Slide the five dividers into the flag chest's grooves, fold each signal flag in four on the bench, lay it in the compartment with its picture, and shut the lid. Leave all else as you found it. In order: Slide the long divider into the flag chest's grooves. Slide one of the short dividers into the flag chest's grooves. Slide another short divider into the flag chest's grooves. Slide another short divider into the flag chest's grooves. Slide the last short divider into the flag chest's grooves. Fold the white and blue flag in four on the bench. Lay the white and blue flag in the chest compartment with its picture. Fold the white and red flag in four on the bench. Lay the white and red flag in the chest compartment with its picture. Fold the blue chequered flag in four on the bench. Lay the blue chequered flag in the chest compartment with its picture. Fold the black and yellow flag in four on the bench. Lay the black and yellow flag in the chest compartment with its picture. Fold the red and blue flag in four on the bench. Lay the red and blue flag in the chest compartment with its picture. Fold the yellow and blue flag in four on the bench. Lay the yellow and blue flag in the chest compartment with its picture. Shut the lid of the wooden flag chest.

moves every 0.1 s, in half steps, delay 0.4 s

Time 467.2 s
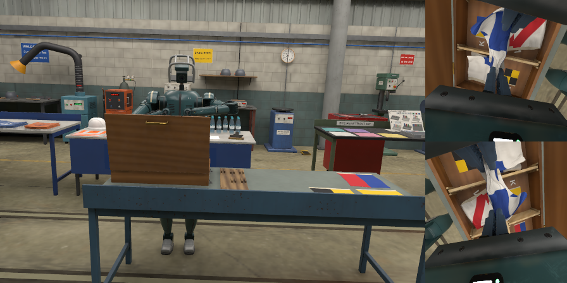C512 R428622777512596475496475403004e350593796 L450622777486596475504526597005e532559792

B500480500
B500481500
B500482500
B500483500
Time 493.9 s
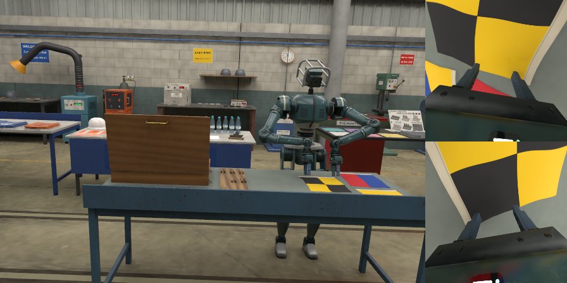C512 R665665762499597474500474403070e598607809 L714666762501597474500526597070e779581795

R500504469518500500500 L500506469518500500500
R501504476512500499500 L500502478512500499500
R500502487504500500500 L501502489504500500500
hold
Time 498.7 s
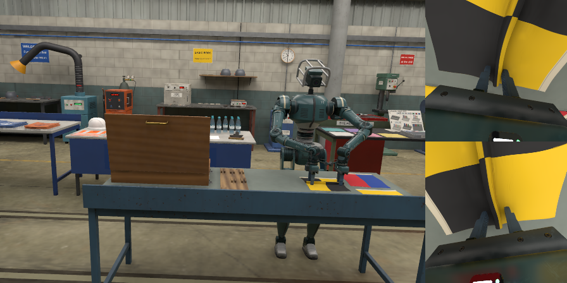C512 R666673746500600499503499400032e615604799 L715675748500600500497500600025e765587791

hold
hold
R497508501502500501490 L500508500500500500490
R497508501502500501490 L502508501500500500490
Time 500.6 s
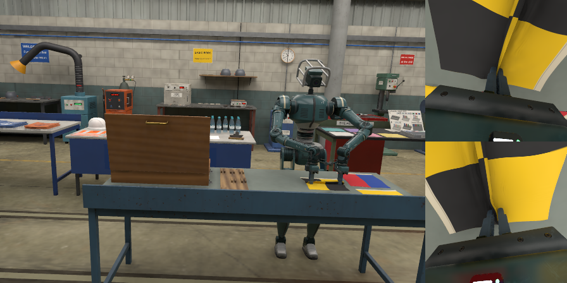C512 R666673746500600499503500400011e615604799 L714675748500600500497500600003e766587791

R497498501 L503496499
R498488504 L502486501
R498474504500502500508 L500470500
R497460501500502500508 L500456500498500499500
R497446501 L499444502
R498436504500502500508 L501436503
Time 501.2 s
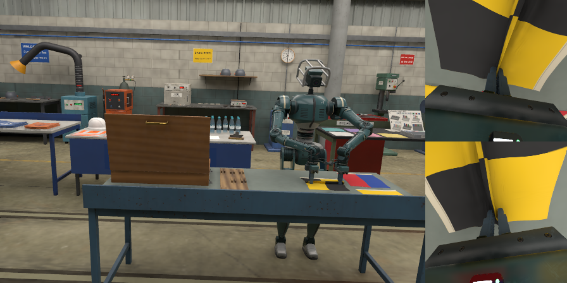C512 R666672747500600500504500400009e614604799 L715673748500600500497500600003e767586791

R498434504 L501432503500502500500
R498434504497502501497 L499432502498502499500e517462497
R498434504 L499432502e515458496
R498436504 L499434502498502499500
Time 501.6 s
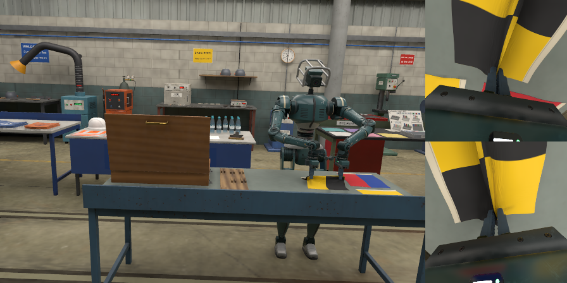C512 R666661747500600499502499400006e610601798 L714662748500600499497501600003e771580791

R499444502 L499444502
R499454502500500500500 L500452500
R499466502500500500508 L499466502500500500500
R499476502 L500474500
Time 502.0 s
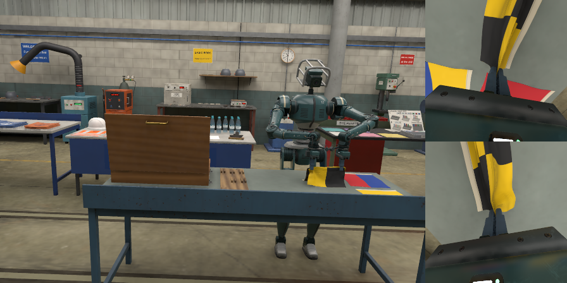C512 R665648748500600498501498400003e608598797 L714649749501600498498502600003e773574790

R500488500 L500486500
hold
hold
hold
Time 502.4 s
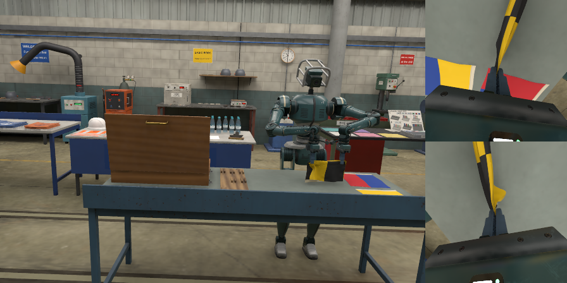C512 R665639748500600498501498400003e606594796 L714639749500600497498503600003e775569790

hold
hold
hold
hold
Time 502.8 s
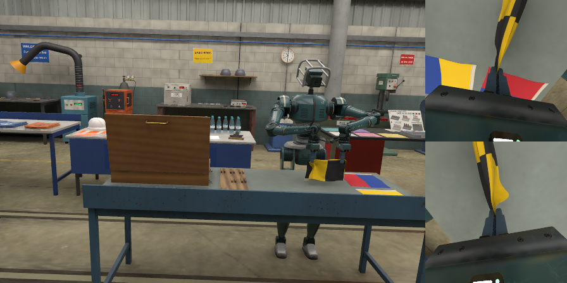C512 R665638748500600498501498400003e606594795 L714638749500600497498503600003e775568790

hold
hold
hold
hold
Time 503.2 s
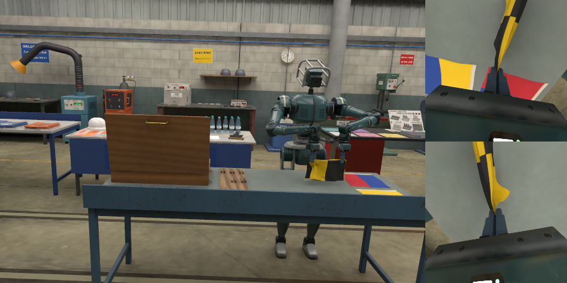C512 R665638748500600498501498400003e606594795 L714638749500600497498503600003e775568790

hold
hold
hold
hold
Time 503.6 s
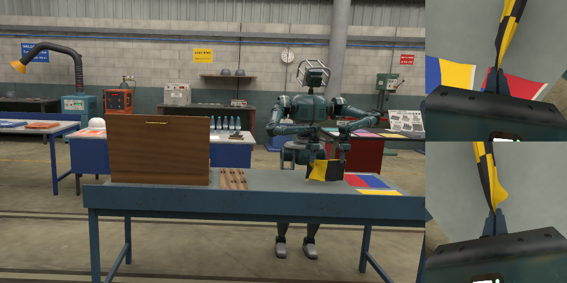C512 R665638748500600498501498400003e606594795 L714638749500600497498503600003e775568790

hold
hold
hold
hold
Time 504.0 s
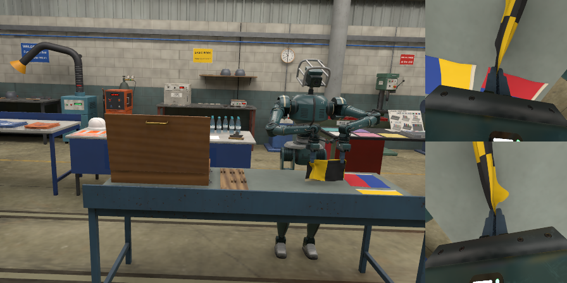C512 R665638748500600498501498400003e606594795 L714638749500600497498503600003e775568790

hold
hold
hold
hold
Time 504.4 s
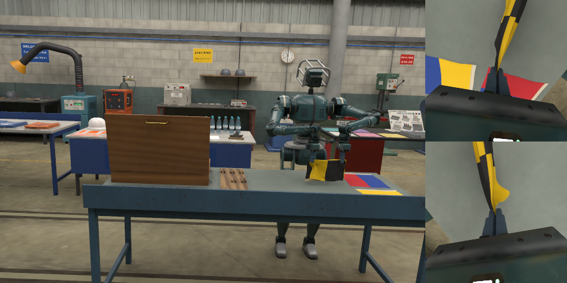C512 R665638748500600498501498400003e606594795 L714638749500600497498503600003e775568790

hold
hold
R499504506496502500500 L499504506496500500500
R500508513491502500500 L500510513493500501500
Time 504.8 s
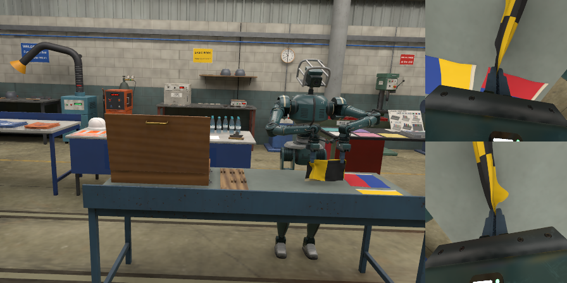C512 R665638748500600498501498400003e606594795 L714638749500600497498503600003e775568790

R499514520488500501500 L499516520488502501500
R498518526487500500500 L499520524486502502500
R499524533482500500500 L500526531482500500500
R499528538479500501500 L500530536482500500500
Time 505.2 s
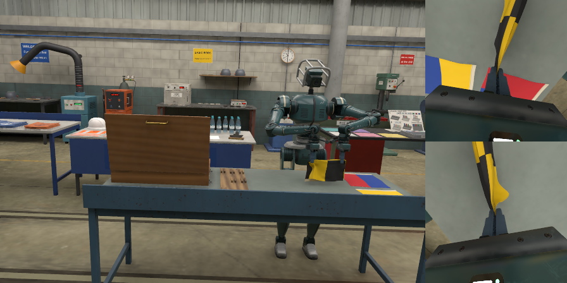C512 R665639750500600494500494400003e605595796 L714639750500600494498506600003e777568791

R499530538482500500500 L501530538482500500500e517512511
R501532538484500501500 L500532540484500501500e514512509
R500534540484500501500 L500534540484500501500
R500534540485500499500 L501534538485500499500
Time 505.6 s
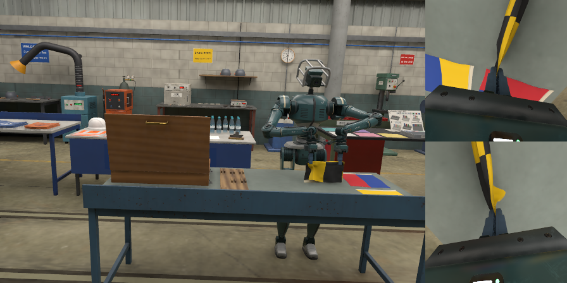C512 R665643755500599483500483401003e601598800 L714644756500599483499517599003e780570793

R500534540485500499500 L501534538485500499500
R499534538487500500500 L501534538487500500500
R499534538487500500500e488514525 L500536540487500500500
R501534538487500500500 L499534538487500500500
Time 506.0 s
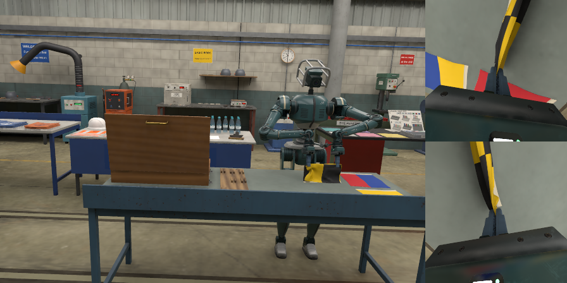C512 R665650764500596471500471404003e596603806 L714651764500596471499529596003e783573795

R500534540488500501500 L499534538488500501500
R500534540489500499500 L500534540488500501500
R501534538491500500500 L500536540490500502500
R501534538491500500500 L500534540491500500500
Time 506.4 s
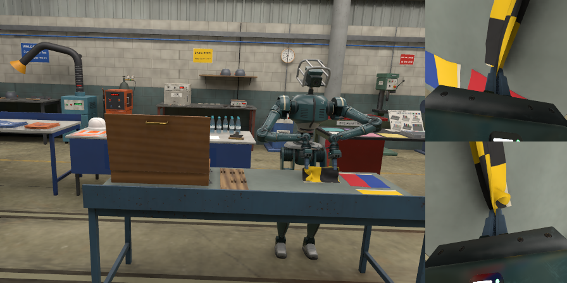C512 R665659774500591460500460409003e592608814 L714659774501591460499540591003e783581797

R500530536493500501500 L501530534494500499500
R499524529496500500500 L500524527496500500500e491520505
R501518521496500500500 L499520520496500500500
R500514513 L499514515
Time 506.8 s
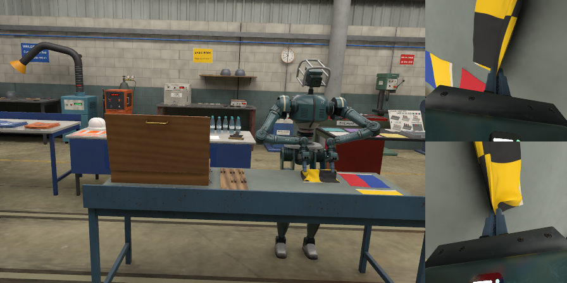C512 R665666782500588453500453412003e591612820 L714667783500588453499547588003e782590800

R500508509 L500508509
hold
R500500500
hold
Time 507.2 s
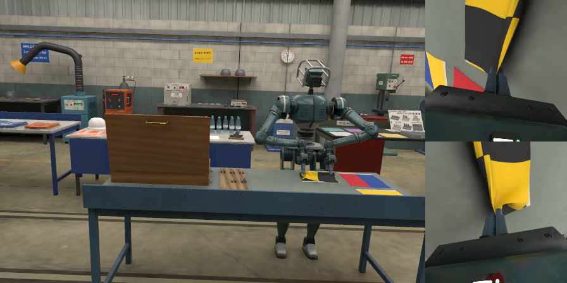C512 R665670787500587450501450413003e591614823 L713671787500587450499550587003e781593801

R500500500500500500517 L500500500500500500517
R500500500
hold
hold
hold
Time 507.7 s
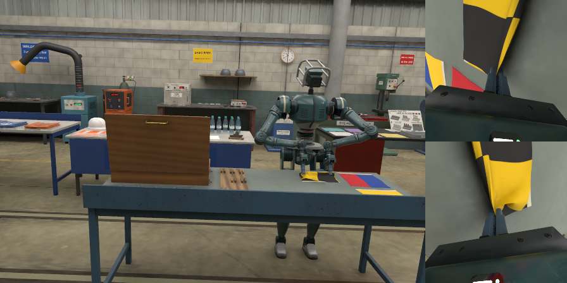C512 R665671788500587450501450413005e591615823 L713671788500587450499550587005e781594801

hold
R500488504503500499540 L502488505503500499540
R499476511507500499540 L502476510507500499540
R501466516513504500540 L499466511513504500540
R502466519516508499540 L499464506515508501540
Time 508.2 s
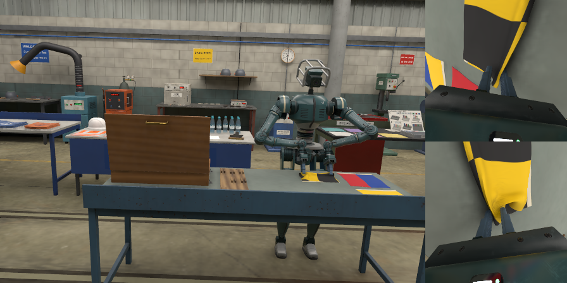C512 R665671788500587450501450413020e591615823 L713671788500587450499550587020e781594801

R504472520514516498540 L498472490515516501540
R506478516514524498534 L494480475515526501535
R507486512512528497500 L494486466513530500500
R506490510511530496500e521510497 L492488465512532499500
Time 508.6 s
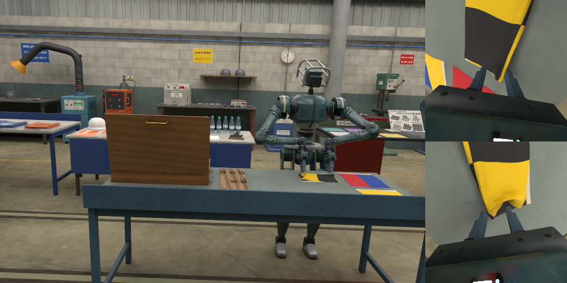C512 R665665790500590456499456410046e590614822 L713666790499590456501544590045e782591801

R508492511510530494500e521510499 L491490464512532499500
R509492509510528494500 L491492464510530498500
R512494508510530494500 L489492463510530498500
R513494506510530494500 L486492464510532498500
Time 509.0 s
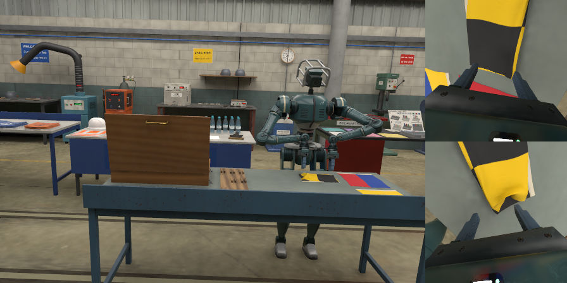C512 R666661794495594466481466408082e594616821 L712662784492594467518534592081e786582799

R514494507508530493500 L485492466511532496500e480466481
R515492505506530492500 L484492470511532496500e474470481
R518494504506530492500 L481494471511532496500
R519496502505530494500 L482496473509532495500
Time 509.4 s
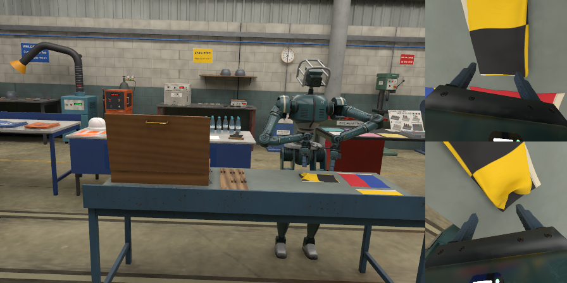C512 R668659796493596475459474412084e599619822 L710660776486596477540526588084e785574797

R520498501505530494500 L479496474508532497500
R521500499504530493500 L478500476506532496500
R523502498502530492500 L477502480507532495500
R524504496502532492500 L477504484507532495500
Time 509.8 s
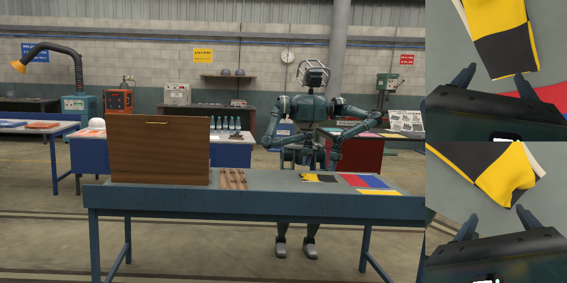C512 R672658797494598481439481423084e604622823 L707659770484598489560518578084e780569792

R523506494502532492500 L477506489506532496500
R524508492501530494500 L478508491504532495500
R523508489501530494500 L476508490504532495500
R524508487499532493500 L477508493504532495500
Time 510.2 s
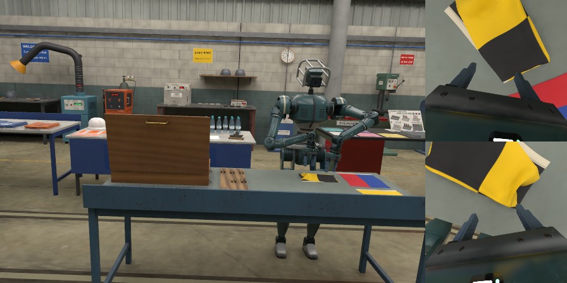C512 R677658796496599486420488441084e611626826 L701659764486599500580511559084e771569788

R522508486499532493500 L478510496504532495500e457508492
R522510486499532493500 L479510498504532495500e461504494
R520510483498532495500 L480510499503532495500
R518508482498530495500 L482510500503532495500
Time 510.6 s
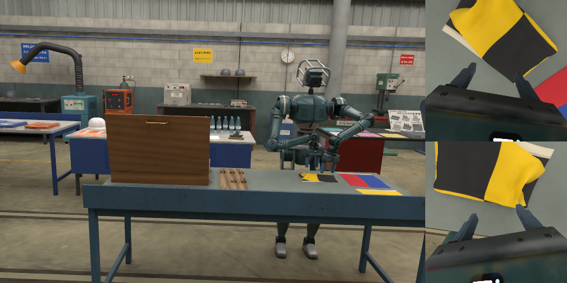C512 R682660795497599488409492459084e616628827 L697660762489599506591507542084e765571787

R515506483498526495500 L485506499503528495500
R513506486498524495500 L488506501502522496500
R510506489497518496500 L490504502501516498500
R506504492498512499500 L495504502501512498500
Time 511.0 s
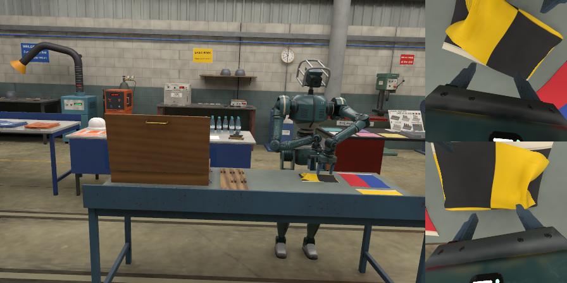C512 R686662791499599487402496482084e622630829 L692662762495599511598503518084e756573785

R503502495498506499500
hold
hold
hold
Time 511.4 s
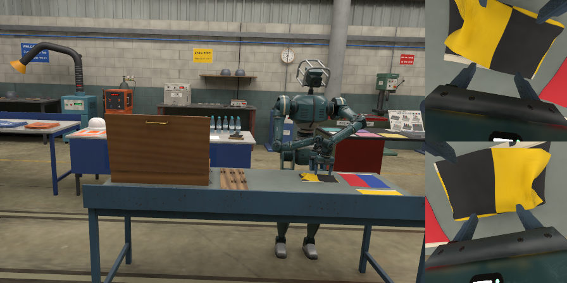C512 R689663789500599486400500498084e626631831 L690663762499599513600501503084e750575785

hold
R497508501 L497510501500502500500
R497518501500502500500 L495520502500504500500
R498530499500506500500e495500506 L490532502500506500500
R498538499500508500500e494500508 L490538502500508500500
R498532499501506498500 L492534503501506498500
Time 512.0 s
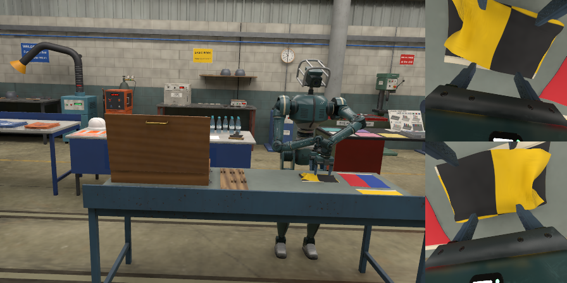C512 R689663788500599486400500500084e626631831 L690664762500599514600500501084e749575785

R499524502 L494524504500504500500
R498512499500502500500 L495512502
R500504500
hold
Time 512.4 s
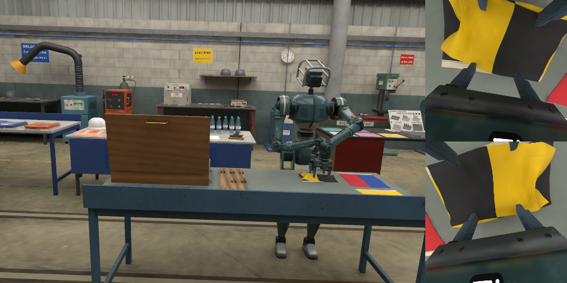C512 R689669788499599486400500503084e625632832 L688670763500599514600500497084e746579786

hold
R500502500 L500500500
L502504501
R500504500 L502508501
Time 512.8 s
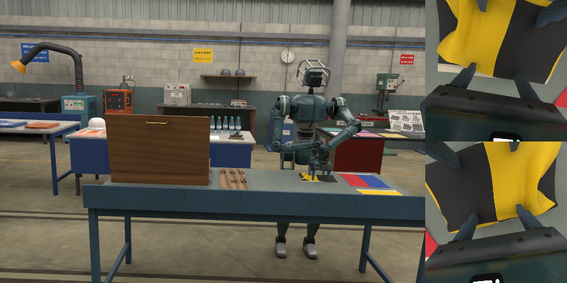C512 R688673788499599486400500505084e625632833 L687673763501599514600500495084e744582787

R500506500 L500508500
L499508502
R500504500
hold
R498506499
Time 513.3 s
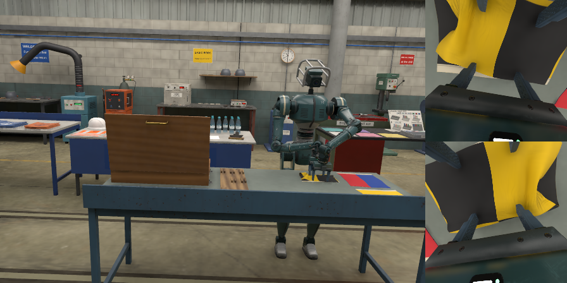C512 R688673788499599486400500505084e625632834 L687674763500599514600500495084e744582787

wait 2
R499506497500500500494 L499508502500500500494
hold
R500506500501500498494
L502508501502502501494
R500506500500500500494
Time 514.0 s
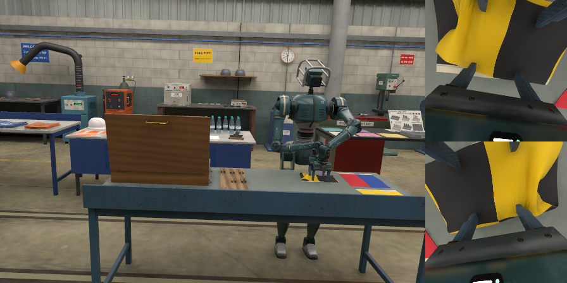C512 R688673788499599486400500505084e625632834 L687674763501599514600500495084e744582787

L502506501502500501494
R500508500500500500496
L499508502500500500497
R500506500503500499497
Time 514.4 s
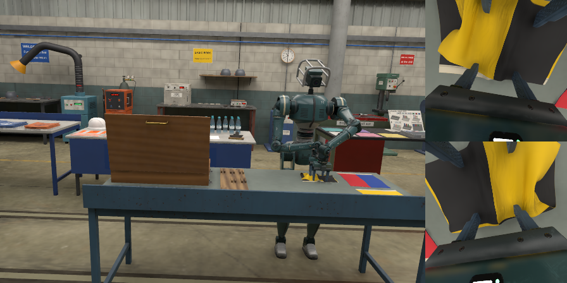C512 R688673788499599486400500505074e625632834 L687674763501599513600500495073e744582787

hold
R498506499500500500500
hold
hold
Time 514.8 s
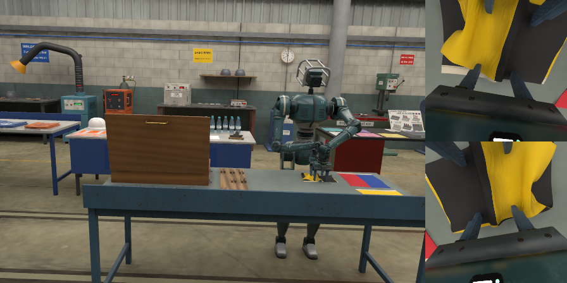C512 R689673788499599485400500505065e625632834 L687674763501599513600500495064e744582787

R500508500500500500494 L501508503502500501494
hold
R499506502501500498494 L499508502502500501494
hold
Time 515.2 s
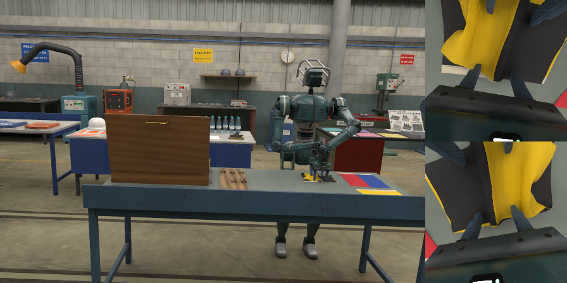C512 R689673788499599486400500505062e625632833 L687674763501599513600500495064e744582787

R498508499500500500494 L499506502500500500494
hold
R500506500502500501497 L501508503502502501496
hold
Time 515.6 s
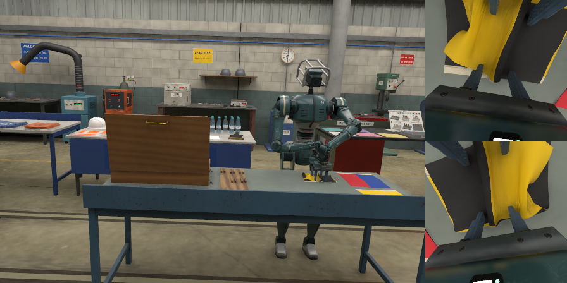C512 R689673788500599486400500505050e625632834 L687674763501599514600500495054e744582787

hold
hold
R500508500
hold
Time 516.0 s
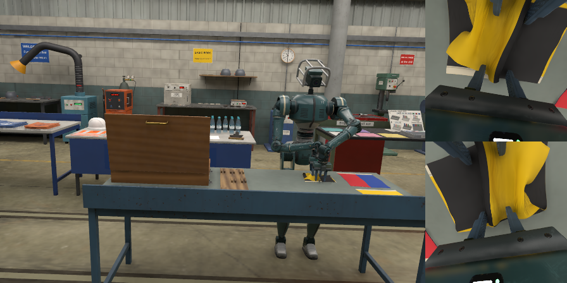C512 R689673788499599486400500505042e625632833 L687674763501599514600500495044e744582787

R500506500500500500503
hold
hold
R497508501500500500497
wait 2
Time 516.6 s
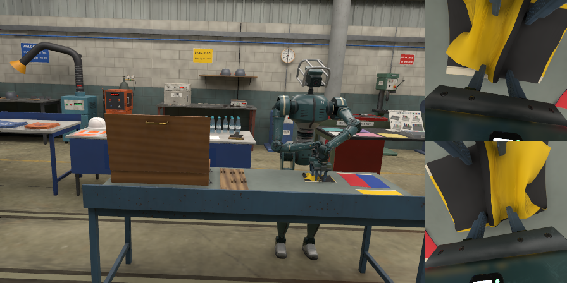C512 R689673788499599486400500505045e625632833 L687674763501599514600500495044e744582787

R500506500
hold
R500508500
R500508500501500498503
hold
R497506501
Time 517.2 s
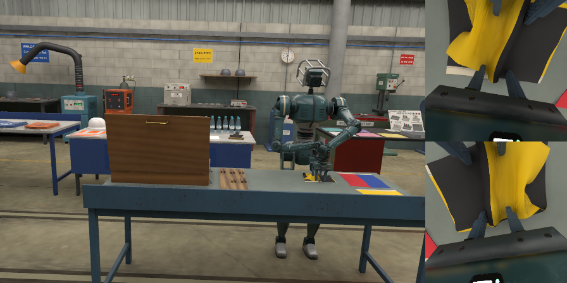C512 R689673788499599486400500505042e625632833 L687674763501599514600500495044e744582787

R497508501500500500497
L501508503501500498500
hold
hold
hold
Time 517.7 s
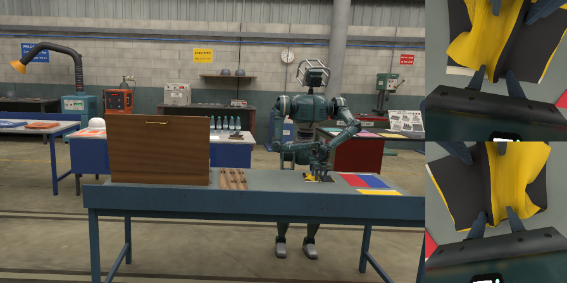C512 R689673788500599486400500505045e625632834 L687674763500599514600500495044e744582787

hold
R500506500502502501503
hold
hold
R497508501501500498497
